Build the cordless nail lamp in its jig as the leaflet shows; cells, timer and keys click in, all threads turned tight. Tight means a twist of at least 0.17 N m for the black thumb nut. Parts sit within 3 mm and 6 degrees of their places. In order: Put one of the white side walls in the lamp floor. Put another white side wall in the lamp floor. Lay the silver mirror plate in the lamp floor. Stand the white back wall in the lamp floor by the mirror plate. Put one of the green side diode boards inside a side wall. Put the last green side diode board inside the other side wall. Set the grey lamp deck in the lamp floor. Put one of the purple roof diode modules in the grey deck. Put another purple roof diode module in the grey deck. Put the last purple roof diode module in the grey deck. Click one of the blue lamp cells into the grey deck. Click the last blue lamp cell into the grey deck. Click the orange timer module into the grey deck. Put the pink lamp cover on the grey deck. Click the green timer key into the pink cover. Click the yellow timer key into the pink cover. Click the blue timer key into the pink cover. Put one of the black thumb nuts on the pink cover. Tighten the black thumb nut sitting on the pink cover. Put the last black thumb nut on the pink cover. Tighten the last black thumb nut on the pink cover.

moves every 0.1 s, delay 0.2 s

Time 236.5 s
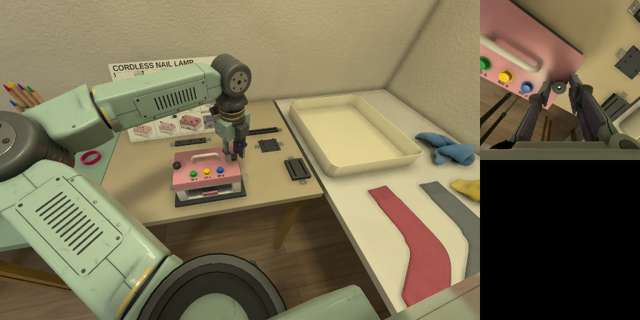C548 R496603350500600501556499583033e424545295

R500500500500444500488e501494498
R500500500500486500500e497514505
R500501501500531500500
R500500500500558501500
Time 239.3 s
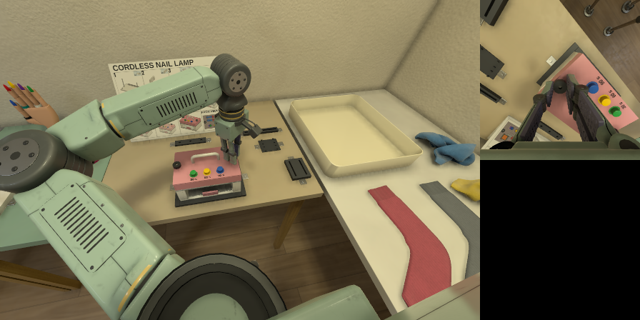C548 R496603350500600501435501424023e422557299

R501500499500523500500e500500500
R501500500500537500500e500494498
R501500499500553501500
R501500499500562501500e501497500
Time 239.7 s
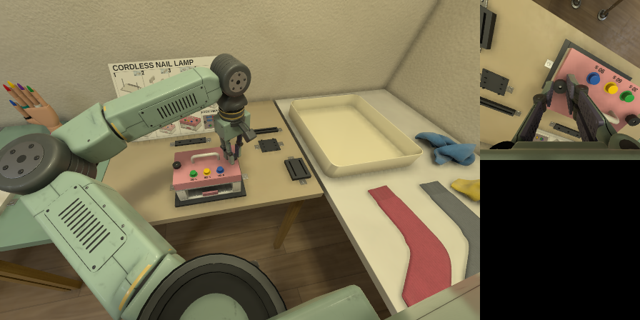C548 R496603350500600501414501448022e422557299

R501500500500564501500e500498500
R500500500500564500500
R500500500500559500500
R500500500500539501500
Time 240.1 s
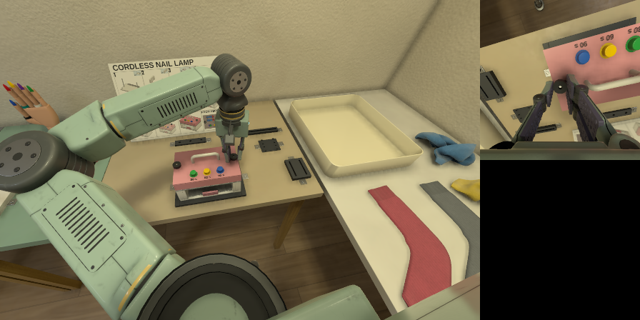C548 R496603350500600501405500530023e422558300

R500500500500516501500
hold
hold
R500500500500475500510
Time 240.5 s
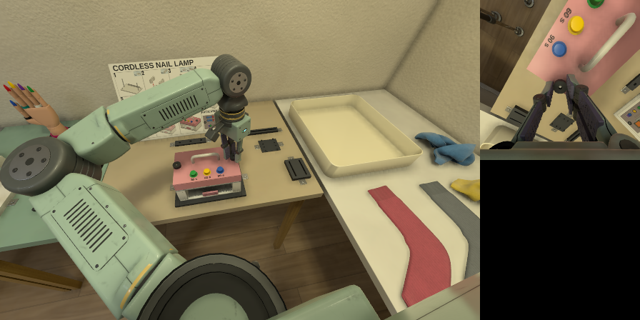C548 R496603350500600501429499570023e422561301

R500500500500450499500
R500500500500439499500
R500500500500438499500
R500500500500437500500e502476492
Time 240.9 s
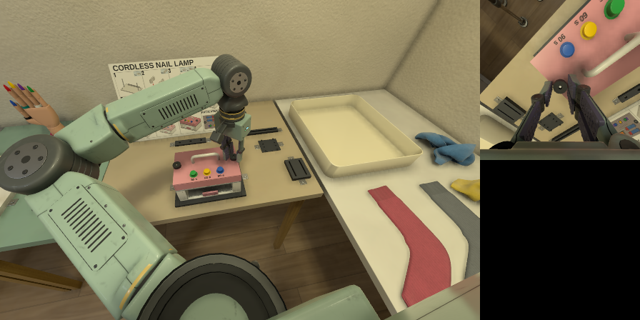C548 R496603350500600501406500533033e422557299

R500500500500436499500
R500499500500438499500
R500499500500438499500
R500500500500438499500e502492498
